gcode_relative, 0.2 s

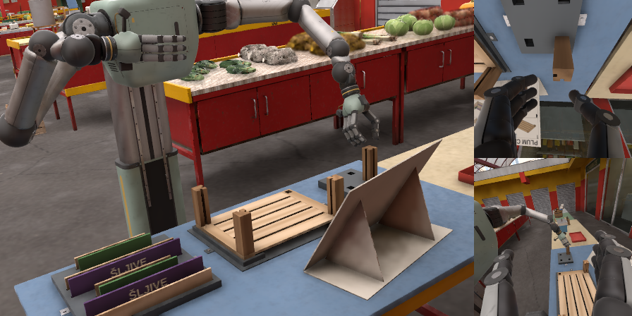R 408 -125 559, 4 100 -8, 100 -4 -8, 126, tips 0 -75 145, 23 74 147, 0 74 147, -23 74 147. L 538 495 164, 49 -8 -87, 15 99 -1, 52, tips 0 36 145, 23 -34 147, 0 -34 147, -23 -33 147. Base. Camera 1643 -779 722, -78 53 -34, 59 80 -10

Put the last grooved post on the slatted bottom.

T2 G91 G1 X-4.0 Y10.9 Z0.1 A-0.1 B0.0 C3.8 S52.3
